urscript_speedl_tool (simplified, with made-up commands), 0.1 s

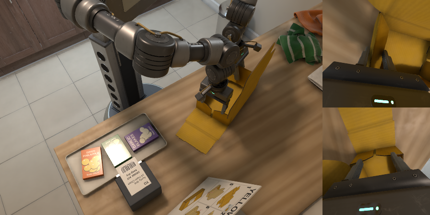R 162 881 586, 0 100 0, -79 0 61, 81. L 298 914 765, 24 93 -27, -60 -8 -79, 36. Base. Camera 1825, -4 83 55, 100 5 0

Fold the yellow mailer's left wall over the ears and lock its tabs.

right: speedl(in_tool([0.000, 0.000, 0.000, 0.00, 0.00, 0.00]), a=5)
right: rq_move(67)
left: speedl(in_tool([0.006, -0.003, 0.089, 0.05, -0.07, 0.04]), a=5)
left: rq_move(172)
set_base([0.000, 0.000, 0.00])
